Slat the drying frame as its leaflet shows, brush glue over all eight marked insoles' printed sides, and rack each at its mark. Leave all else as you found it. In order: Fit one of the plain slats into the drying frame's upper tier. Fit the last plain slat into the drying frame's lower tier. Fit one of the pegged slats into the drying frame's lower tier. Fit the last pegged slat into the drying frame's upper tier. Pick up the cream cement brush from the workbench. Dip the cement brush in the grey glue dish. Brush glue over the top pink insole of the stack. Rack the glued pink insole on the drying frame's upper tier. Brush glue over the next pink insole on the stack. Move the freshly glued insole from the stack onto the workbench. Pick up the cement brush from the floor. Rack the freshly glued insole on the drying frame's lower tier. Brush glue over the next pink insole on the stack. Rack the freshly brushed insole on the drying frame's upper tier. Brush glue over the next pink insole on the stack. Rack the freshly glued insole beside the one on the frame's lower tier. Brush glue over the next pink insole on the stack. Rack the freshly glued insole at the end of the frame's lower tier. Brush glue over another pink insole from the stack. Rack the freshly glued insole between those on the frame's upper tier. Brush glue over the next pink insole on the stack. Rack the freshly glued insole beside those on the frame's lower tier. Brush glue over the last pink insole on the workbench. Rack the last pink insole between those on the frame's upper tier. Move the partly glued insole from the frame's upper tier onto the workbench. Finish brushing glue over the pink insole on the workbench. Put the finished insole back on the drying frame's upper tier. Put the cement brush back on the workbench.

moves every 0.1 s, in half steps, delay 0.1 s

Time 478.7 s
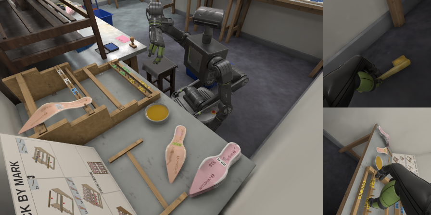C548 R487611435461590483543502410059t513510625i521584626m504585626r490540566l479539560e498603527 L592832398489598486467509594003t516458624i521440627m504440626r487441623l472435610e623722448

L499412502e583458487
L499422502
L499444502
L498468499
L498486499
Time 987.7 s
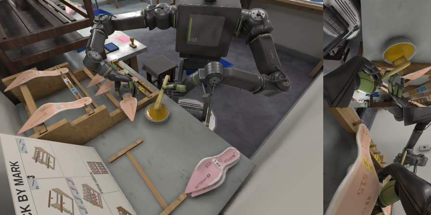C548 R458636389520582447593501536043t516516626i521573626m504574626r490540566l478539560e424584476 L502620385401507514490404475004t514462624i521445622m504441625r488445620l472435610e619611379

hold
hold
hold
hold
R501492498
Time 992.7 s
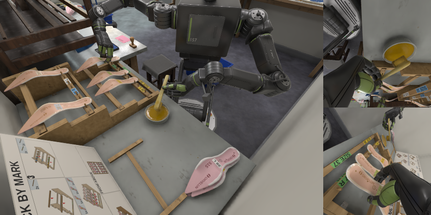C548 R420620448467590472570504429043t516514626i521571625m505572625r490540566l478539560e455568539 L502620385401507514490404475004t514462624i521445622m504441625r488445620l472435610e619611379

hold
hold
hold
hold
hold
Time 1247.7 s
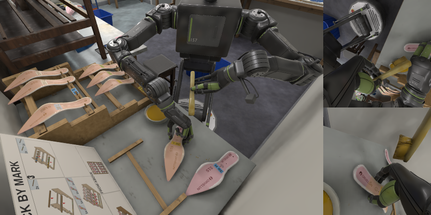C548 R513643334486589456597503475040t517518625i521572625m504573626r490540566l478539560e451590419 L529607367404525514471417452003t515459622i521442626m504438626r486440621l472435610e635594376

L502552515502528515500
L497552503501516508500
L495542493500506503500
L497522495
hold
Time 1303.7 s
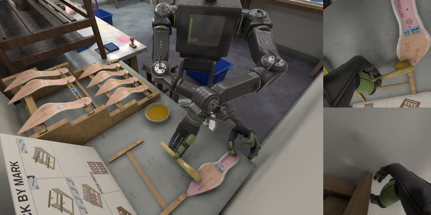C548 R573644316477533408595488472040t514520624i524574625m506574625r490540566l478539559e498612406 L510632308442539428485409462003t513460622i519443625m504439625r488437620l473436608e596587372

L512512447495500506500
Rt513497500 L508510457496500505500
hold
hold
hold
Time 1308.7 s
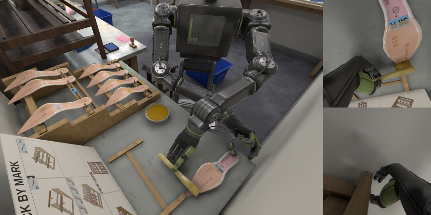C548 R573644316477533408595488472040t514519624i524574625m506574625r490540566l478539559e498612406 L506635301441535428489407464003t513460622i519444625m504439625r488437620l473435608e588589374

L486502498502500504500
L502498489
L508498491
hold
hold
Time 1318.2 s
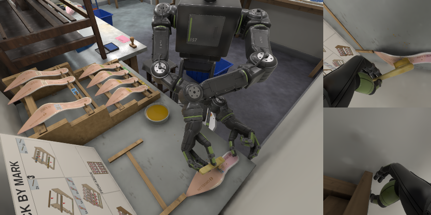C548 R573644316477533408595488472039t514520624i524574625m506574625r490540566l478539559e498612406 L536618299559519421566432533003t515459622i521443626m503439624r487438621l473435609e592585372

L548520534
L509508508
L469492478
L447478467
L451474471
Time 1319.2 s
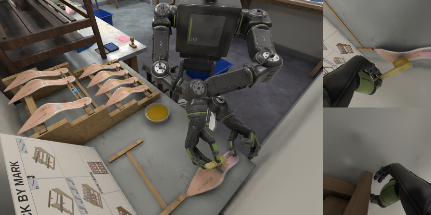C548 R573644316477533408595488472040t514520624i524574625m506574625r490540566l478539559e498612406 L539616299558519421566432533003t515459622i521442626m504439625r487439620l472435609e595584371

L558526516m502500502e565508493
L529524507m501500500
L495522493m499500499
L467504477
L453486469
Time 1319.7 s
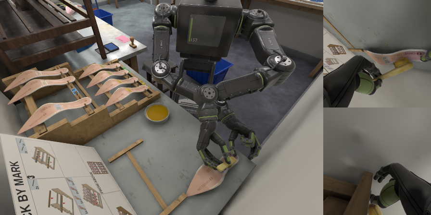C548 R573644316477533408595488472040t513519624i524574625m506574625r490540566l478539559e498612406 L544621298559518421566432533003t515459622i521443625m504439626r487438621l473435610e599586371

L447476467
L456476472m499501499e436480513
L491490498e492480501
L531506522m499502498e550492488
L552518535m500502499e571504485
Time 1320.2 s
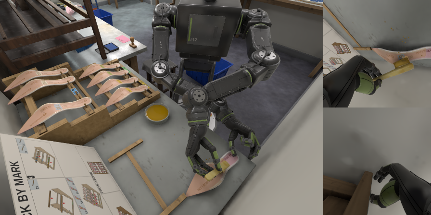C548 R573644316477533408595488472039t514520624i524574625m506574625r490540566l478539559e498612406 L539618295559518421566432533003t515459622i521443625m503439625r487438621l473435610e593582372

L551520536m501503499
L530514523
hold
hold
hold
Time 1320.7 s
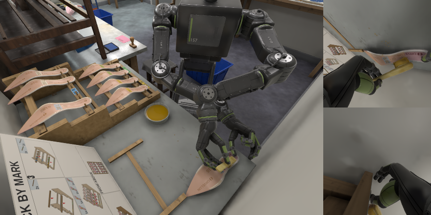C548 R573644316477533408595488472040t514519624i524574625m506574625r490540566l478539559e498612406 L546621300558519421566432533003t515459622i521443625m504440625r487438621l473435610e602583370

L500498503
L490494494
L467488477
L451482468
L447476467
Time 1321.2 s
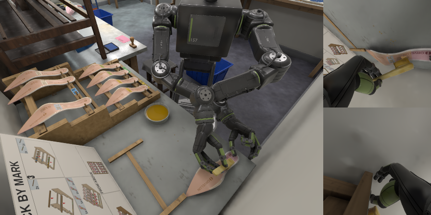C548 R573644316477533408595488472040t514519624i524574625m506574625r490540566l478539559e498612406 L540619295559519421565432533003t515459622i521443625m504439625r487438621l473435610e593583372

Rt513499501 L472482483
L514500512
L545514531
Rt513497500 L553522536
L530514521
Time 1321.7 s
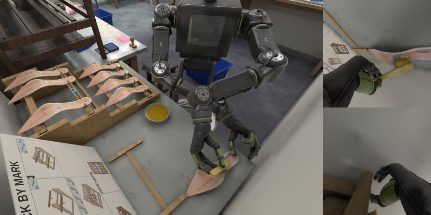C548 R573644316477533408595488472040t514520625i524574625m506574625r490540566l478539559e498612406 L543620298558519421566432533003t515459622i521443625m504440625r487438621l473435610e599583371

L487498491
L454484471
L445476465
L463470478
L494468498
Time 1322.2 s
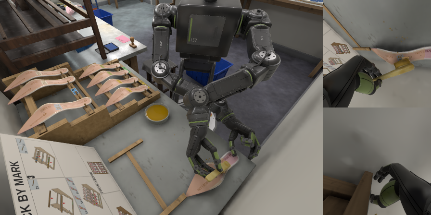C548 R573644316477533408595488472039t514520624i524574625m506574625r490540566l478539559e498612406 L535616293559518421565432533003t515459622i521443625m504440625r487438621l473435610e587581373

L510470506
L509472505
L502466504
L499448504501502498500
L495432509504508493500
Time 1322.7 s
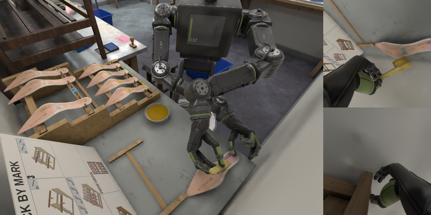C548 R573644316477533408595488472040t514520624i524574625m506574625r490540566l478539559e498612406 L537607294558519421566432532003t516459622i521443626m504440625r487440620l473435610e590577372

L488428516507518482500
L486434522510524477500
L486444522511524475500
L486454522512524474500
L484456521512524474500
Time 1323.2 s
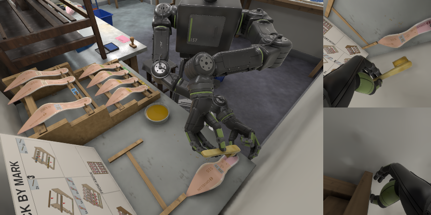C548 R573644316477533408595488472040t514520624i524574625m506574625r490540566l478539559e498612406 L533591298545516412554417513003t516459622i521443626m504440625r487440620l473435610e590567372

L483456522511526475500
Rt513497500 L486456522511524475500
L486456522513524476500
L486454522514524475500
L486454522511526475500
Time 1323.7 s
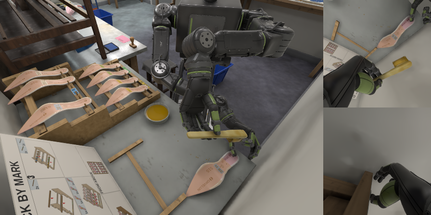C548 R573644316477533408595488472040t514519624i524574625m506574625r490540566l478539559e498612406 L528579304528518406533406492003t516459622i521442626m504440625r487440620l473435610e587559375

L484454521511526475500
L487456521511524475500
L484454521511524475500
Rt513498501 L484454521511524475500m500499501
L484454521511526475500m500498501
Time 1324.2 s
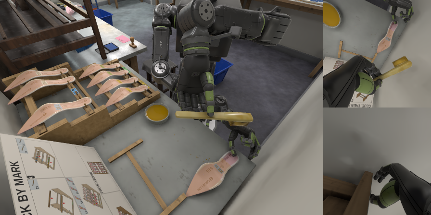C548 R573644316477533408595488472040t514519624i524574625m506574625r490540566l478539559e498612406 L523567309510524403506403476003t516459622i521442626m504440625r487440620l473435610e581550379

L486456522511526475500m500497502
L487456521511524475500m500499501
L488464516507518480500
L491476511505512486500m500501499
Rt513497500 L495486506504508493500
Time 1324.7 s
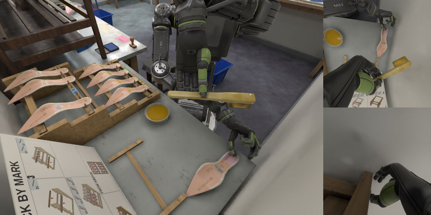C548 R573644316477533408595488472039t514520625i524574625m506574625r490540566l478539559e498612406 L519558314497532405482407469004t516459622i521442626m504438626r487440620l473435610e573544385

L499488504502506494500
L500492503
hold
L502498501
hold
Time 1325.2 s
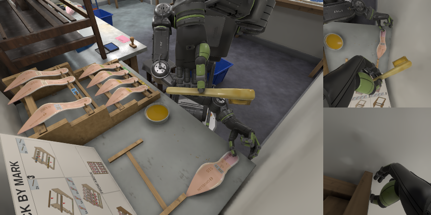C548 R573644316477533408595488472040t514520624i524574625m506574625r490540566l478539559e498612406 L519557314495533406478408468004t516459622i521442626m504439625r487440620l473435610e571543387

Rt513497500
hold
hold
L503498503
hold
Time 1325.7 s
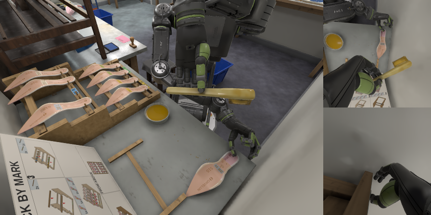C548 R573644316477533408595488472040t514520624i524574625m506574625r490540566l478539559e498612406 L519556314496533406478408468004t516459622i521442626m504439625r487440620l473435610e572543387

hold
Rt513497501
hold
hold
hold
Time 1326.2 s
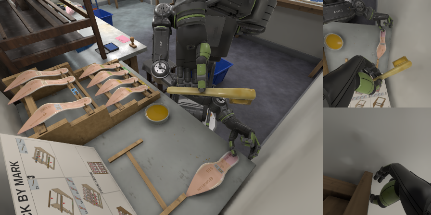C548 R573644316477533408595488472040t514520625i524574625m506574625r490540566l478539559e498612406 L519556314496533406478408468004t516459622i521442626m504439625r487440620l473435610e572543386

hold
hold
hold
hold
Rt513496500
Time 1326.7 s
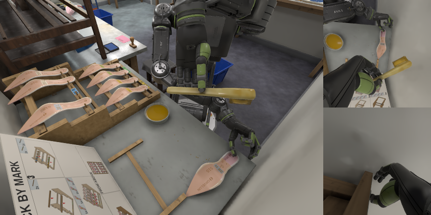C548 R573644316477533408595488472040t514520625i524574625m506574625r490540566l478539559e498612406 L519556314496533406478408468004t516459622i521442626m504439625r487440620l473435610e572543386

hold
hold
L503508500500504503500e520498489
L507522498498508506500e546498474
L513546498496512510500e575512459
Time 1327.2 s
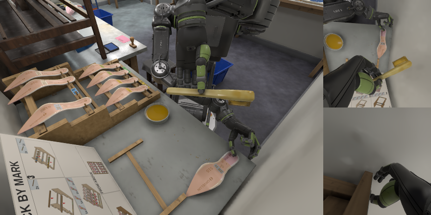C548 R573644316478533408595487472040t514520624i524574625m506574625r490540566l478539559e498612406 L519559314492532406479407470004t516459622i521442626m504439625r487440620l473435610e577543384

Rt512496500 L518570497497520516500e594532447
L520582496496524520500e604552448
L520588496494526522500
L518588497494526522500e593574467
L518588497494526522500e588580476
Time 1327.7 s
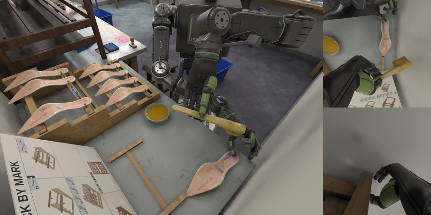C548 R573644316477533408595488472041t514519624i524574625m506574625r490540566l478539559e498612406 L523581312467524409491403478004t516459622i521442626m504439625r487440620l473435610e604557372

L517588496494526522500e581576486
Rt513497501 L517588493494526522500
Rt513498501 L518590495494524519500
L520592499496522517500
L519592506497516513500
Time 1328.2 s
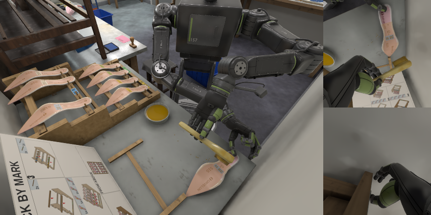C548 R573644316477533408595488472041t514519624i524574625m506574625r490540566l478539559e498612406 L527606311443511419505402483004t516459622i521442626m504439625r487440620l473435610e624577371

L519590511496510507500
L517572514
L512552513
L503542508e505516504
Rt513498500 L498540506
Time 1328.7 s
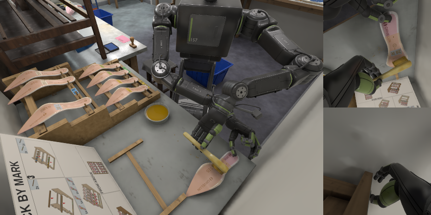C548 R573644316477533408595488472040t514519625i524574625m506574625r490540566l478539559e498612406 L531625314439508421507402484004t516459622i521442626m504439625r487440620l473435610e630588374

L498524499503500500500
L504508493
Rt513498500 L508496488502500501500m500501500
L511496488503500503500
L503498497502500501500
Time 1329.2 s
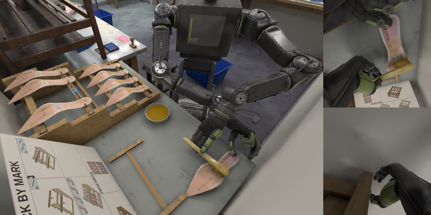C548 R573644316477533408595488472040t514519624i524574625m506574625r490540566l478539559e498612406 L532628312439509422508402482003t515459622i521443626m504439626r487438621l473435610e630589374

L493500508
Rt513499500 L488502514498500499500m500501499
L488500514
L493498508
L501496496
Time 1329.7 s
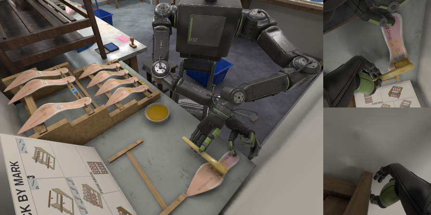C548 R573644316477533408595488472040t514519624i524574625m506574625r490540566l478539559e498612406 L530628314439509421508402483003t515459622i521443626m504439625r487438621l473435610e629590374

L508496488502500501500
L509496487503500503500
L503498497502500501500
L493500508498500499500
L488502514
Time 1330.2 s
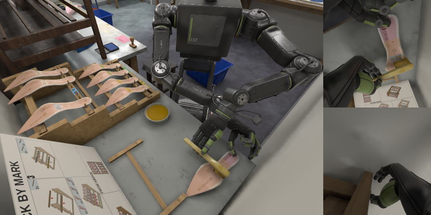C548 R573644316477533408595488472040t514519624i524574625m506574625r490540566l478539559e498612406 L532628313439509421508402483003t515459622i521443626m504439625r487438621l473435610e630590374

L488500514498500499500
L491500511
hold
Rt513499501
hold
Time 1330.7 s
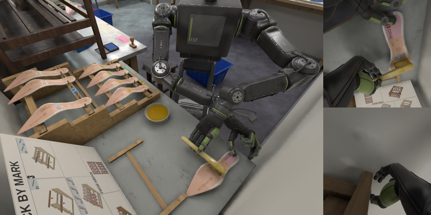C548 R573644316477533408595488472040t514519624i524574625m506574625r490540566l478539559e498612406 L530628314439508421508402484003t515459622i521443626m504439625r487438621l473435610e629590374

hold
hold
hold
Rt513499500
hold
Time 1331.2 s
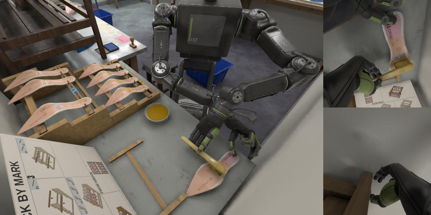C548 R573644316477533408595488472040t514520625i524574625m506574625r490540566l478539559e498612406 L530628314439508421508402484003t515459622i521443626m504439625r487438621l473435610e629590374

hold
L501498496
L505496491502500501500
L509496487503500503500
L508496488
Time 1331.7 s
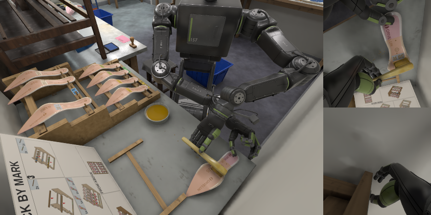C548 R573644316477533408595488472040t514520625i524574625m506574625r490540566l478539559e498612406 L531628312439509422508402483003t515459622i521443626m504439625r487438621l473435610e629590374

L500498497
Rt512499499 L491500511498500499500
L487502515
L488500514498500499500
L497498503500500500500
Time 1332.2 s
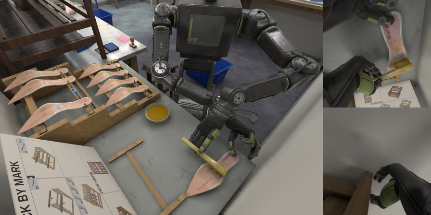C548 R573644316477533408595488472040t514519624i524574625m506574625r490540566l478539559e498612406 L530628314439509421508402483003t515459622i521443626m504439625r487438621l473435610e628591374

L505496494502500501500e501492498
Rt512499501 L511496488e506490500
L509496489502500501500e507494501
Rt513499501 L500500500
L492500509500500500500
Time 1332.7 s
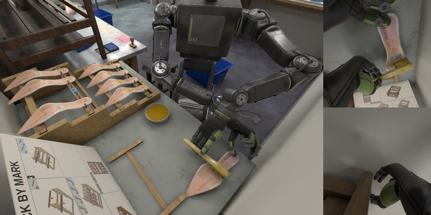C548 R573644316477533408595488472040t514519624i524574625m506574625r490540566l478539559e498612406 L532628312439509421509402483003t515459622i521443626m504439625r487438621l473435610e629589374

L487502515498500499500
Rt513500500 L490496515
L495476509498500499500
L502452501
L501438498
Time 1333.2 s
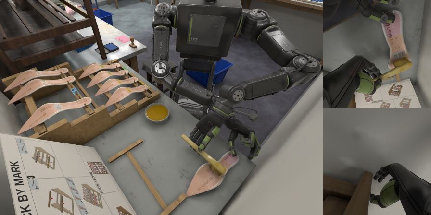C548 R573644316477533408595488472040t514520624i524574625m506574625r490540566l478539559e498612406 L530623314439508421508402484003t516459622i521442626m504439625r487439620l473435610e629588373

L497428500501498498500e494454492
L489412504502490491500
L480398504503482484500
L476390503507476480500
L473392503507474477500
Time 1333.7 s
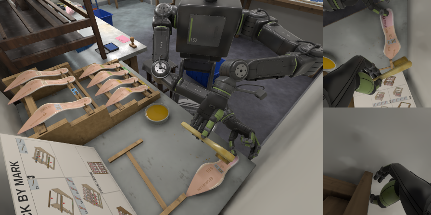C548 R573644316477533408595488472040t514520624i524574625m506574625r490540566l478539559e498612406 L528599314450517415500402481003t516459622i521442626m504439625r487439620l473435610e620572370

L473392503505472476500
L473390503505472476500
L472390505507472477500
Rt513499501 L473394503507472477500
L475406502504474480500
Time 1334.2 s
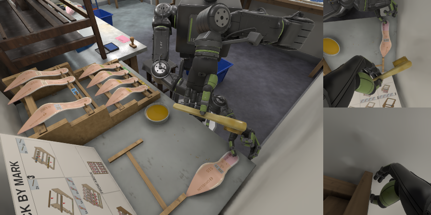C548 R573644316477533408595488472040t514520624i524574625m506574625r490540566l478539559e498612406 L522570314479530407484405473003t516459622i521442626m504439625r487439620l473435610e592550376

L477418502504478483500
L486442501503484487500
L493464502501490493500
L501484498
Rt512497500 L504494498498498499500
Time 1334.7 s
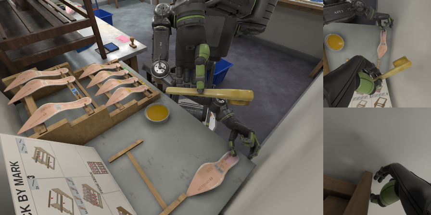C548 R573644317477533408595488472039t514521625i524574625m506574625r490540566l478539559e498612406 L519557315495534406478408468003t516459622i521442626m504439625r487439620l473435610e572542387

hold
L500498500
Rt512498500
hold
hold
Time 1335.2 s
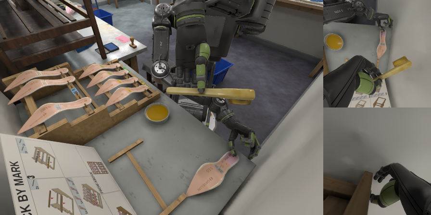C548 R573644316477533408595488472040t514520624i524574625m506574625r490540566l478539559e498612406 L519557314495534406478408468003t516459622i521442626m504439625r487439620l473435610e571542387

hold
L503498503
Rt512497500
hold
hold
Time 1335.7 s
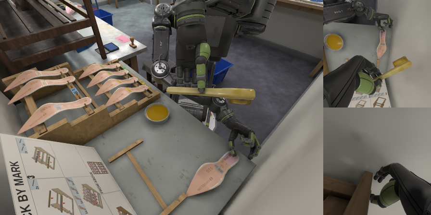C548 R573644316477533408595488472040t514520624i524574625m506574625r490540566l478539559e498612406 L519556314495534406478408468003t516459622i521442626m504439625r487439620l473435610e572542387

hold
hold
L502498501
hold
hold
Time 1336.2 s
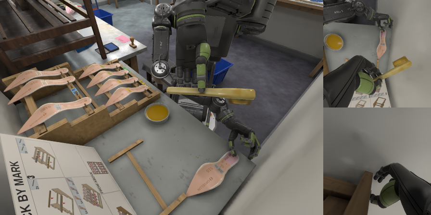C548 R573644316477533408595488472040t514520624i524574625m506574625r490540566l478539559e498612406 L519556314495534406478408468003t516459622i521442626m504439625r487439620l473435610e572542387

L502498501
hold
hold
R497494503
R496484502
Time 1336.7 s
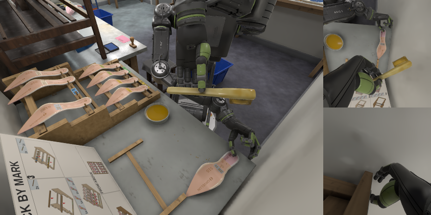C548 R573644316477533408595488472040t516519624i524574625m506574625r490540566l478539559e498611406 L519556314495534406478408468003t516459622i521442626m504439625r487439620l473435610e572542387

R499486502
R499494502
Rt503498500
Rt501499500
Rt500499500
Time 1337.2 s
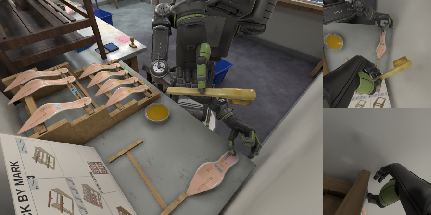C548 R573642316477534409595487472041t522518624i524574625m506574625r490540566l478539559e497610406 L519556314495534406478408468003t516459622i521442626m504439625r487439620l473435610e572542387

R502494504t498486500i500512500m500512500
R503480505t497484500
R502472504504502498500t496487500
R496476502508506497500t495498500
R492478501515512492500t496503500
